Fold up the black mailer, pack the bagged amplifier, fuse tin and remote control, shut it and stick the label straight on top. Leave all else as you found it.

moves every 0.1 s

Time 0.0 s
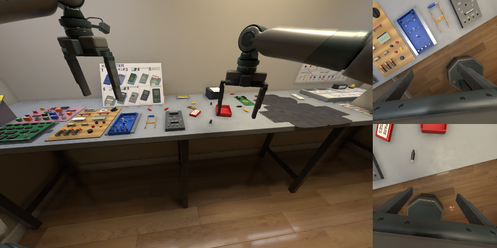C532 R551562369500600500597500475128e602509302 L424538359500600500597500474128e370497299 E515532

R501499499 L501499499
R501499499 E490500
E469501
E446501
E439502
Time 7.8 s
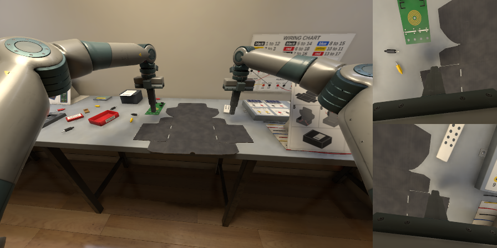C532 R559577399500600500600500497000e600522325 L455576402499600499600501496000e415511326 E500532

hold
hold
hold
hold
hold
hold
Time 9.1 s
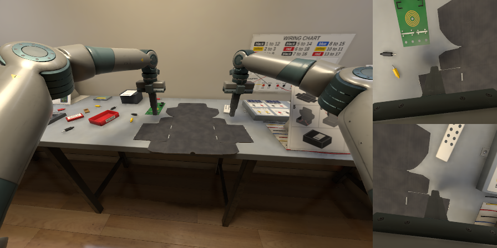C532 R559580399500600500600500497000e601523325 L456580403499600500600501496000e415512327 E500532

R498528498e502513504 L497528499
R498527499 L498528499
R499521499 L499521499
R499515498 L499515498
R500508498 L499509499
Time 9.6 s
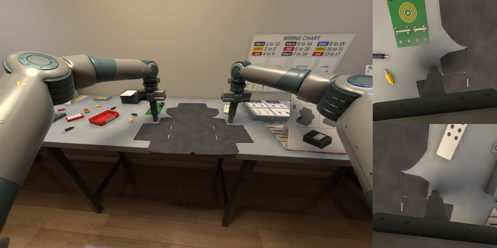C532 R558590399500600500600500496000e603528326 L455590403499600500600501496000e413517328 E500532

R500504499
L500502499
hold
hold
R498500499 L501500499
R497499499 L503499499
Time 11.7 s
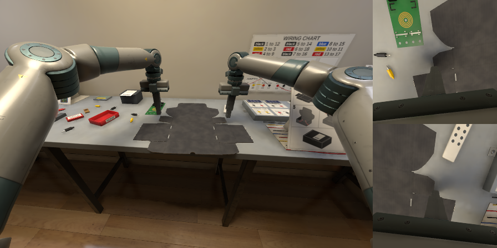C532 R555582399500600500600500496000e598523326 L461578403502600500600498496000e418512328 E500532

R514518499500500502500 L536497497499500484500
R508518498500500502500 L557512496499500481500
R504517499 L563525496499500480500
R501511499 L551533497500500483500
R498505499 L533533497500500488500
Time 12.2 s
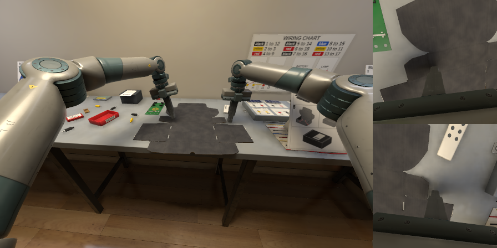C532 R558589399498600500600502496000e603528326 L482586402527596499596473496000e417519330 E500532

R494501499500500504500 L516523498
R490499499501500508500
R488494499501500516500
R487487500501500521500 L502504499500500499500
R483481500501500522500
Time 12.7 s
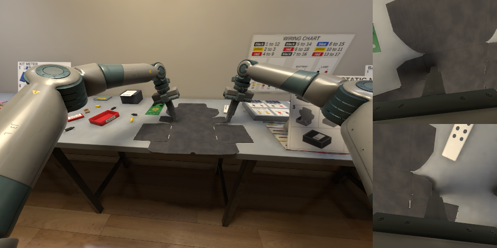C532 R554587399481598501598519496000e607531325 L484589402530595499595470496000e415523332 E500532

R475477500501500519500e506506499
R463477501e490497504
R452480501500499506500e475492511
R445490502
R446498501500500499500
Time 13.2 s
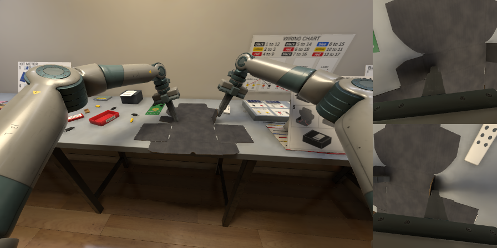C532 R539579400468595501595532497000e604530326 L485589402531595499595469496000e416523332 E500532

R449510501
R453519501
R462521501
R472520500e483508508 L497501499500500501500
R484514500 L487490499500500505500e506491498
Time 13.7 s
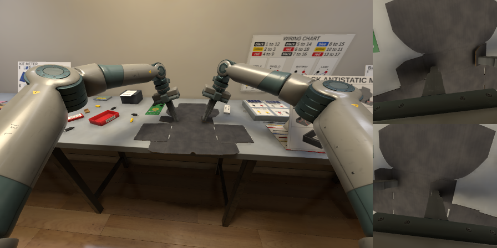C532 R522587400469595501595531496000e594532331 L485589402531595499595469496000e416523332 E500532

R493509499 L471477500500500511500
L447467501501500516500
L429467501501500518500
L427485502501500517500
L438505502500500515500e492496496
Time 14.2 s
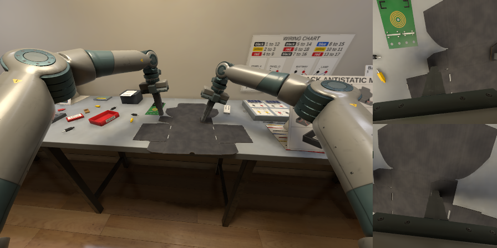C532 R521588400469595501595531496000e593532332 L462580403510599500599490496000e414515328 E500532

L464523501500500511500
L487530500
L504525499500500500500
L511514498500500494500
L513499498500500486500
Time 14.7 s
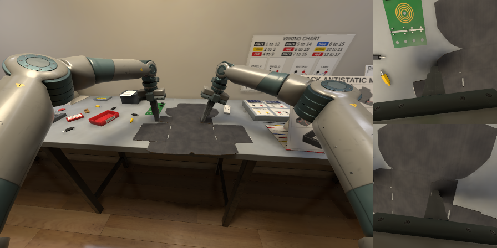C532 R521588400469595501595531496000e593532331 L458589403507600499600493496000e411518329 E500532

L514487498500500480500
L519480498499500478500
L525477498499501480500
L536478497499501487500
L547481497e524497506
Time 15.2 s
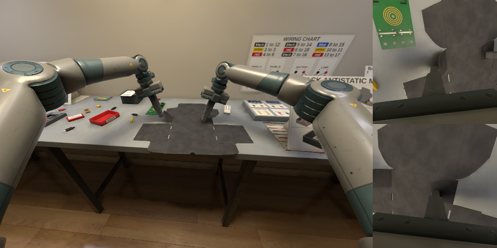C532 R521588400470595501595531496000e593532332 L467581402531595499595469496000e405521328 E500532

L553489497500500498500
L554497497500500501500
L551510497
L547519497
L538522497
